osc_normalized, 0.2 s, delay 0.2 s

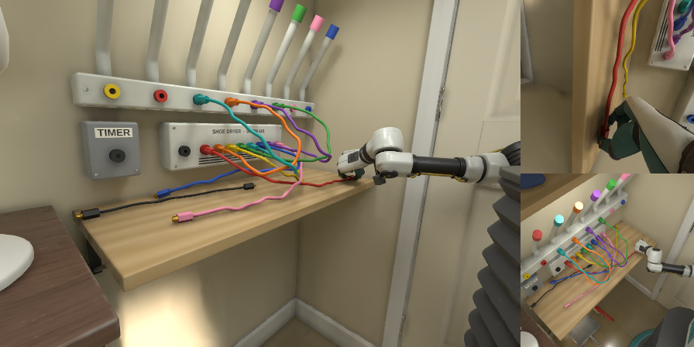R 415 -540 795, -3 -81 -59, 100 3 -9, 7, tips 17 32 124, 15 62 126, 7 45 62, -10 43 55, -22 42 50. Base. Camera 346 381 979, 41 -89 -20, -91 -42 3

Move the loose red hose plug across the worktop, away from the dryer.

[0.000, 0.000, 0.000, 0.000, 0.000, 0.000, 0.76, 0.000, 0.000, 0.000, -0.002, 0.008, 0.000, 0.000, -0.003, 0.016, 0.000, -0.007, 0.014, -0.003, 0.003, 0.009, 0.000, 0.000, 0.000]
